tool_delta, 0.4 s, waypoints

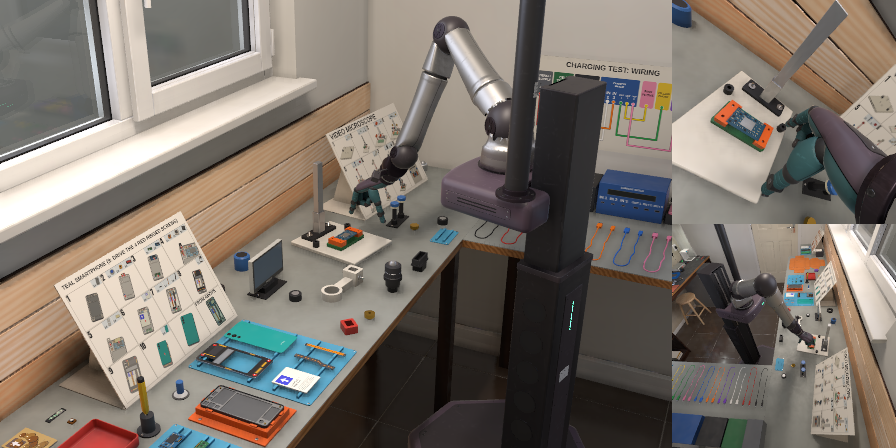R 82 962 2167, -1 100 1, -81 -1 59, 69, tips 15 -12 123, 15 101 125, 6 44 74, -10 40 66, -22 39 59. Base. Camera 1053, 0 42 91, 100 1 0

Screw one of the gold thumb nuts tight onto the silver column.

R468479488500510503475t500519501i500484500m500500500r500500500l501500499
